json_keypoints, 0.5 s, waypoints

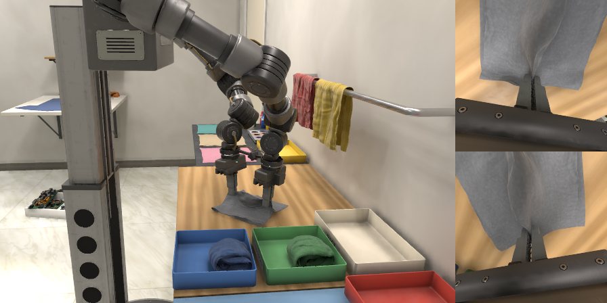R 444 -36 42, -6 5 -100, 66 75 0, 4. L 336 59 42, 7 -6 -100, -66 -75 0, 3. Base. Camera 300 -1165 537, 1 96 -28, 100 -1 1
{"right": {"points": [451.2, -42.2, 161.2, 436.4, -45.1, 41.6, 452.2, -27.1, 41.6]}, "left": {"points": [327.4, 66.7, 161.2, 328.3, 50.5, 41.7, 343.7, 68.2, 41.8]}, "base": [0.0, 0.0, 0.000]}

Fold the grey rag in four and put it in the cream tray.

{"right": {"points": [453.5, -43.9, 210.4, 440.0, -44.1, 90.7, 453.4, -29.2, 90.9]}, "left": {"points": [330.0, 66.3, 210.6, 331.8, 52.6, 91.0, 345.1, 67.5, 91.2]}, "base": [-0.1, 0.0, 0.000]}
